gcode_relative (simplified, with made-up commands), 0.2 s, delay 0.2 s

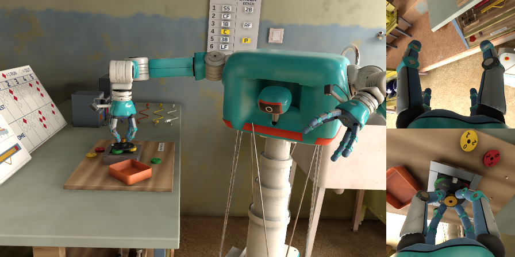R 476 -388 93, 0 1 -100, -100 -5 0, 30, tips 0 -22 123, 21 0 123, 0 21 123, -21 0 123. L 392 213 184, 53 -50 -68, -62 -78 9, 126, tips 0 73 123, 73 0 123, 0 -73 123, -73 0 123. Base. Camera 1251 311 431, -84 -47 -28, -50 86 5

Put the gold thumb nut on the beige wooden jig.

T1 G91 G1 X0.7 Y0.8 Z-0.6 A0.1 B0.6 C-23.7 S31.8
